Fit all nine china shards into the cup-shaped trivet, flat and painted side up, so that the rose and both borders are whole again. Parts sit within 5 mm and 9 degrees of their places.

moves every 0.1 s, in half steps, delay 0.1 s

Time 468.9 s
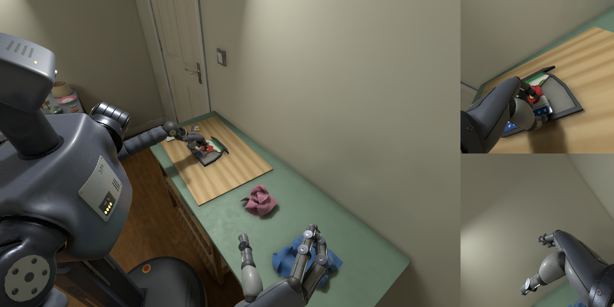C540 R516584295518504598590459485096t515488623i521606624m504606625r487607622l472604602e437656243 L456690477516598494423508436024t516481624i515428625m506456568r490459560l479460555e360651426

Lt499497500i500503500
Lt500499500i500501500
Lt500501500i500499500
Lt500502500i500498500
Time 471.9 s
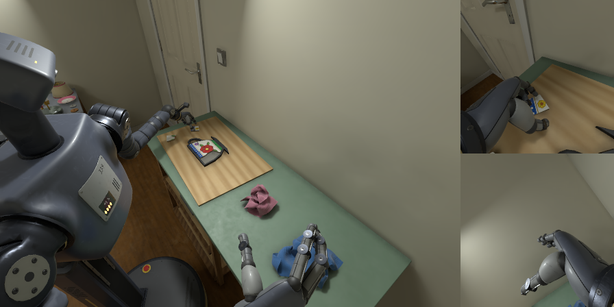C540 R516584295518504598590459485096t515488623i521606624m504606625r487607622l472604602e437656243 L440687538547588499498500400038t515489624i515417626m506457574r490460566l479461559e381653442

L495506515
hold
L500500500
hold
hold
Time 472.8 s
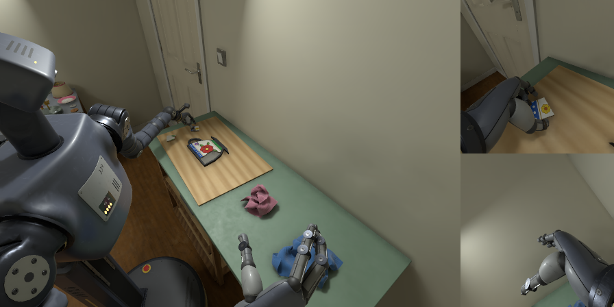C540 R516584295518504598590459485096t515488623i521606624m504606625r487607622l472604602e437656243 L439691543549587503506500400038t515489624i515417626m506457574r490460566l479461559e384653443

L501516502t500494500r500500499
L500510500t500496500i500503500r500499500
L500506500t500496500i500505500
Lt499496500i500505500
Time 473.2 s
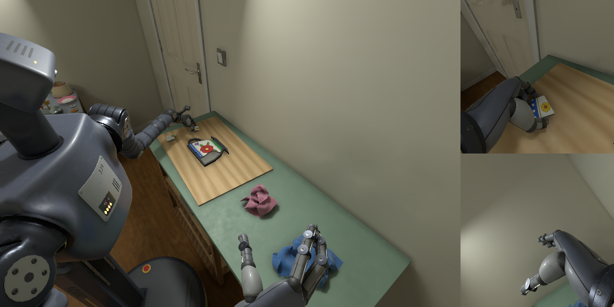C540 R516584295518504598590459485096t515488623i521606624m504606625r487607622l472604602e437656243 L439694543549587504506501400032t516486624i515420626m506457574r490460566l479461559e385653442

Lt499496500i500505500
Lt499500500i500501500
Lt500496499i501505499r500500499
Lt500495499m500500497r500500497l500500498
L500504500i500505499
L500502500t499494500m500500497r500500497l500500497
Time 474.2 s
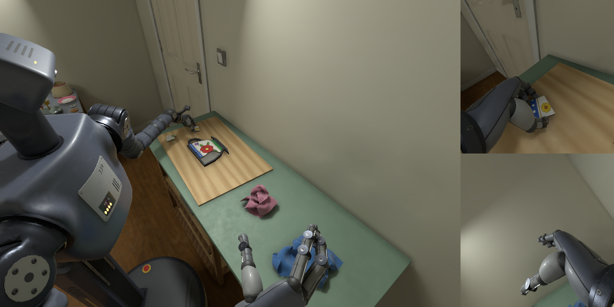C540 R516584295518504598590459485096t515488623i521606624m504606625r487607622l472604602e437656243 L439694543549587504506501400029t516485624i515425625m506456569r490459561l479461556e385653442

L502476499500500500500
L504468492
L509464471500494500500
L515468446502488499500
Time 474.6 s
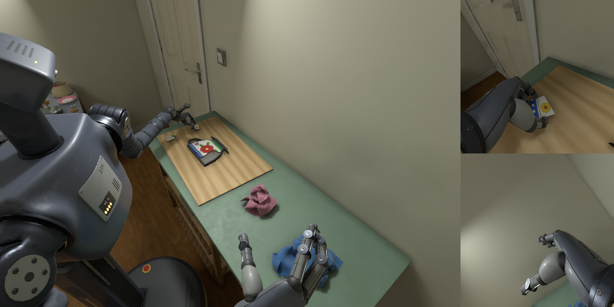C540 R516584295518504598590459485096t515488623i521606624m504606625r487607622l472604602e437656243 L439690543549587504506501400029t515485625i515425625m506457568r490459560l478460555e384653442

L527478414503480501500
L537486387503474501500
L541494371503470501500
L544498366503470501500e542548384
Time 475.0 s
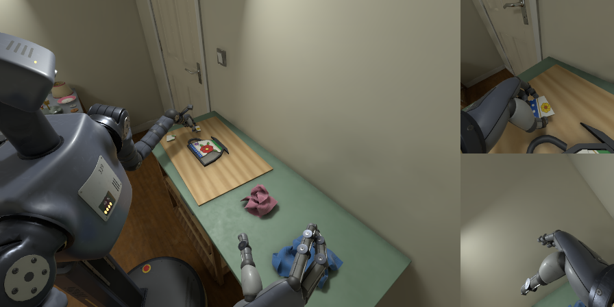C540 R515584295518504598590459485096t515488623i521606624m504606625r487607622l472604602e437656243 L443685529547587510518502402029t515485625i515425625m506457568r490459560l478460555e386662428

L546502365503468501500e527532395
L547504363503468501500t502495500l500500499e500516422
L545508363503470501500e482506449
L545510368503470501500e482500472
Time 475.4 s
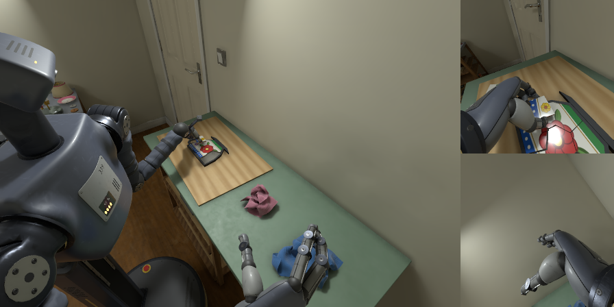C540 R516584295518504598590459485096t515488623i521606624m504606625r487607622l472604602e437656243 L453684497542587525543505410029t515485625i515425625m506457568r490459560l478460555e391670406

L541512382501472502500e491498493
L535514401501478502500t500495499e501498508
L523514433501486502500e504500511
L514510461501492502500e505502509
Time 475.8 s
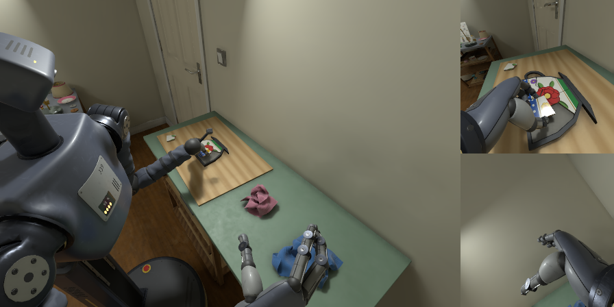C540 R516584295518504598590459485096t515488623i521606624m504606625r487607622l472604602e437656243 L460686474536587534559507420029t516485625i515425625m506457568r490459560l478460554e389669403

L507506483e504500505
L502504495498500501500e501500502
L500502500
hold
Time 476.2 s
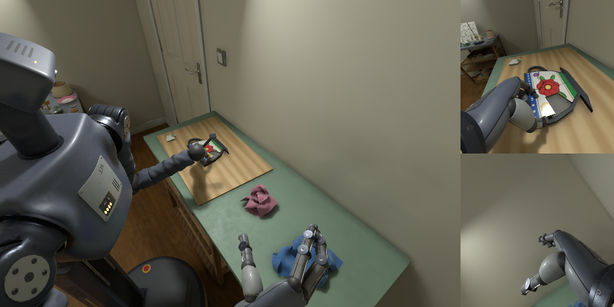C540 R516584295518504598590459485096t515488623i521606624m504606625r487607622l472604602e437656243 L463687467533587537563508423029t516485624i515425625m506457568r490459560l478460554e389670404

hold
L498502501498502501500e493498509
L496506501498504501500e485494518
L498508501e484494521
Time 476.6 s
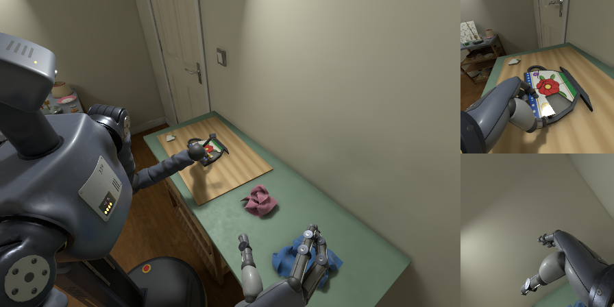C540 R516584295518504598590459485096t515488623i521606624m504606625r487607622l472604602e437656243 L463688467534587536563507423029t516485624i515425625m506457568r490459560l478460554e389669404

L500508500e488494519
L500506500e492496520
L500506500e492496520
L497504499t499495500e491494518
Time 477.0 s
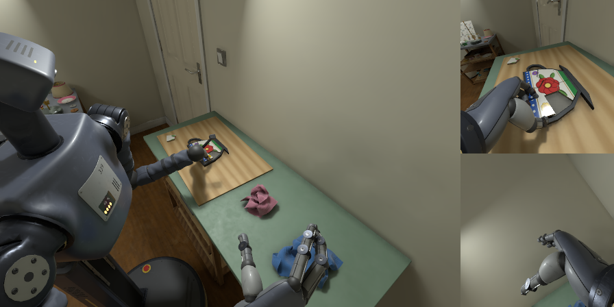C540 R516584295518504598590459485096t515488623i521606624m504606625r487607622l472604602e437656243 L463689467534587535562507422029t516485624i515425625m506457568r490459560l478460554e386668409

L497502499e491494516
L497500497e493496509
Lt499496500i501503500
Lt499499500i500501500
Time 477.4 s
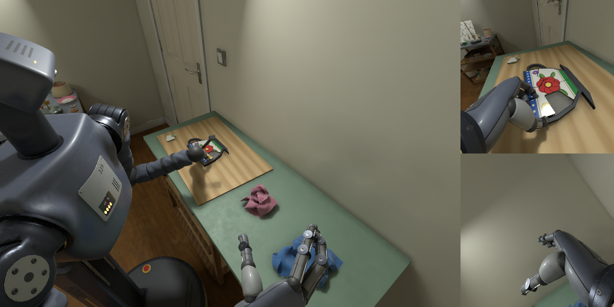C540 R516584295518504598590459485096t515488623i521606624m504606625r487607622l472604602e437656243 L462690467534587535562507422029t516485625i515425625m506457568r490459560l478460554e385667412

Lt500501500i500499500
Lt500503500i500498500
Lt500503500i500498500
Lt500503500
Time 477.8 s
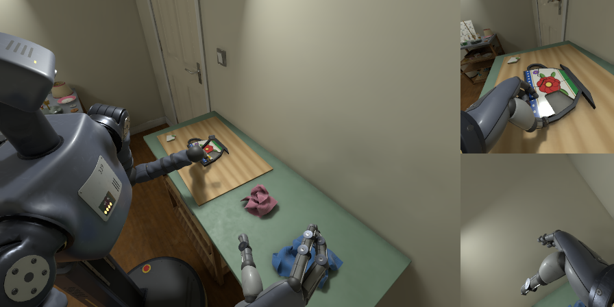C540 R516584295518504598590459485096t515488623i521606624m504606625r487607622l472604602e437656243 L462690467534587535562507422030t516485625i515423625m506457568r490459560l478460554e384667412

Lt500501500i500498500m500500501r500500501l500500501
Lt499500500i500498500m500500504r500500502l501501502
Lt499499500m500500505l501502503
L500496500m500500504r500500502l501501503
L499490503r500500502l500500502
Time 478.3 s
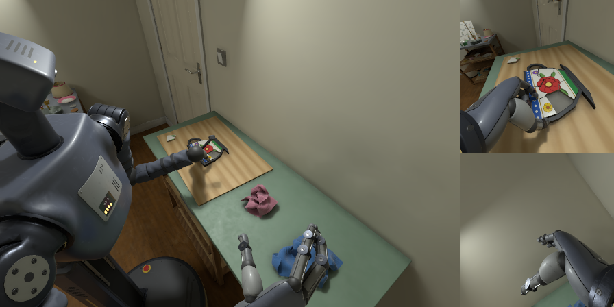C540 R516584295518504598590459485096t515488623i521606624m504606625r487607622l472604602e437656243 L462690467534587535562507422034t516487625i515420625m506457571r490459562l479461556e385667412

L494484506500498500500m500500501
L484480514500496500500t500504500i501495500m500500501r499500502l500500502
L463476534498490501500
L443478554494484502500i500496500r500501501
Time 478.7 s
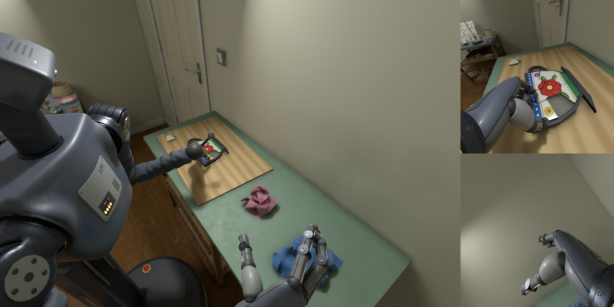C540 R516584295518504598590459485096t515488623i521606624m504606625r487607622l472604602e437656243 L461688468534587535563507422033t515487625i515420625m506457573r490459564l479461558e384667412

L425486569492478503500r500501501e480490522
L415492579492472503500e481488524
L410494582492464503500e493490524
L410498582492460503500e504494524
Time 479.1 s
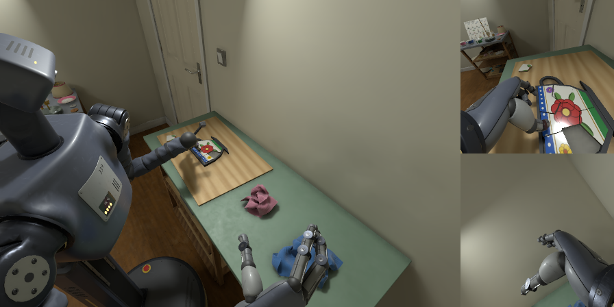C540 R516584295518504598590459485096t515488623i521606624m504606625r487607622l472604602e437656243 L448684480528589535572505431040t515491625i515415625m506457574r490460566l479461560e381665416

L412502582492456503500e514496529
L411504584492450503500e525494536
L413508584494444500500e534492543
L414514581494442500500e539490550
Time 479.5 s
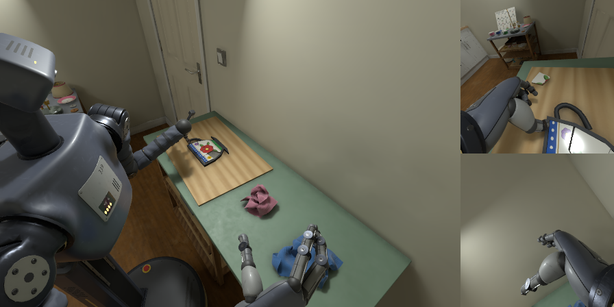C540 R516584295518504598590459485096t515488623i521606624m504606625r487607622l472604602e437656243 L425684500514592537592502461040t515491625i515415625m506457574r490460566l479461560e383664423

L422516574494446500500e539486552
L437516562496452499500e536482549
L457512541497466499500
L476508521497480499500
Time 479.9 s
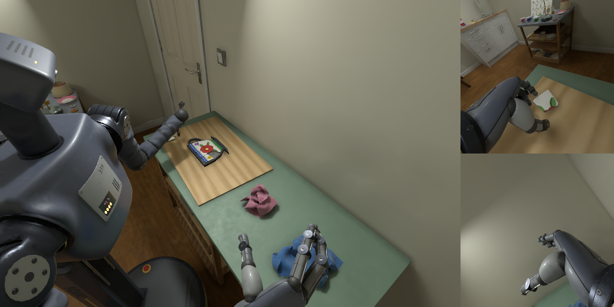C540 R516584295518504598590459485096t515488623i521606624m504606625r487607622l472604602e437656243 L408687516500594535600500499040t515491625i515415625m506457574r490460566l479461560e391661433

L489504510500490500500
hold
hold
hold
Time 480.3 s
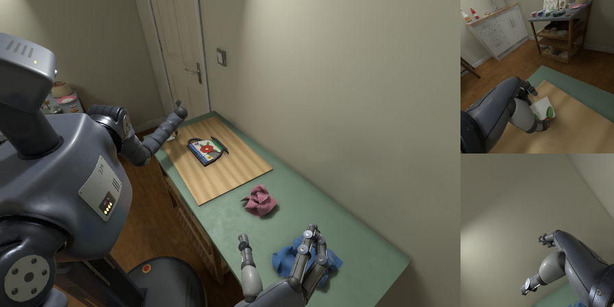C540 R516584295518504598590459485096t515488623i521606624m504606625r487607622l472604602e437656243 L405689519497594534600499509040t515491625i515415625m506457574r490460566l479461560e393659436

L502510499
L503520501501500502500
L501522502
L500520500t499497500i500504500
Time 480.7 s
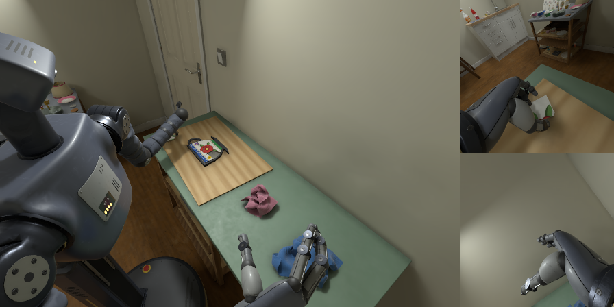C540 R516584295518504598590459485096t515488623i521606624m504606625r487607622l472604602e437656243 L405691519497594534600500509040t515491625i515415625m506457574r490460566l479461560e394660436

L500516500t500497500m500500499l500500499
L500512500t500498500m500499500l500499500
Lt500492500i500505500
Lt500497500i500505500m500500501
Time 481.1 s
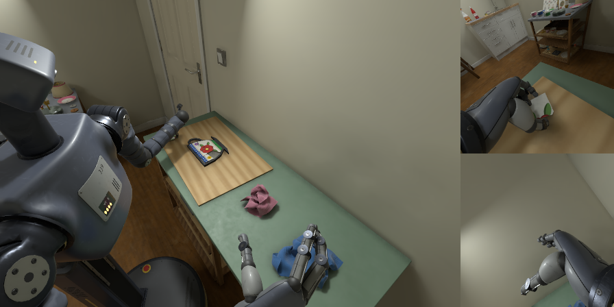C540 R516584295518504598590459485096t515488623i521606624m504606625r487607622l472604602e437656243 L405694520497594534600500509036t515489625i515419625m506456574r490460566l479461559e395660435

Lt499497500i500505500
Lt499500500i500501500
Lt500496500i501504500m500500498r500500499l500500499
Lt500496499m500500497r500500497l500500497
Lt500495499i500505499m500500497
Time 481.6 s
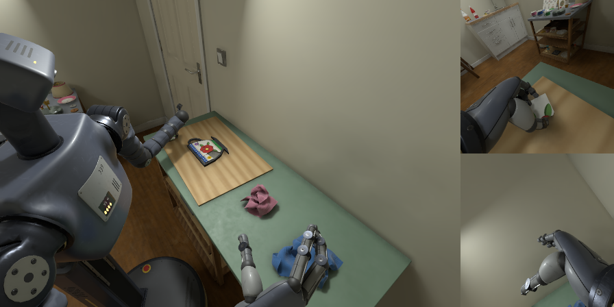C540 R516584295518504598590459485096t515488623i521606624m504606625r487607622l472604602e437656243 L405694520497594534600500509032t515487625i515423625m506456573r490460565l478460559e395660435

L500502500t500494499m500500497r500500497l501500498
Lm500500497r500499497l501499498
L500498500m500500497
L500492500i501504500l500500498
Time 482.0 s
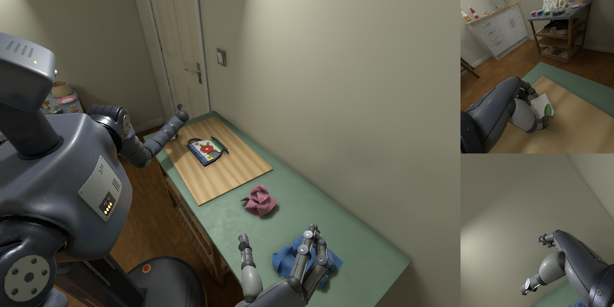C540 R516584295518504598590459485096t515488623i521606624m504606625r487607622l472604602e437656243 L405694519497594534600500509032t516487624i515423625m506456569r490459561l479460556e395660435

L500486500
L499476498
L501468497500504500500
L507466495500514500500
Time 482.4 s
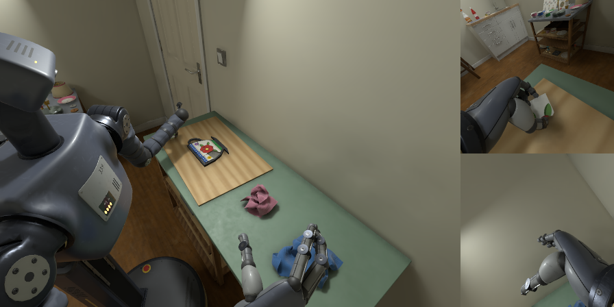C540 R516584295518504598590459485096t515488623i521606624m504606625r487607622l472604602e437656243 L405691519497594534600500509032t515486624i515423625m506456568r490459560l478460554e394660435

L513468489500526500500
L520478484500542500500e455502480
L527486480500554500500e443502471
L531492479499562498500e439502466
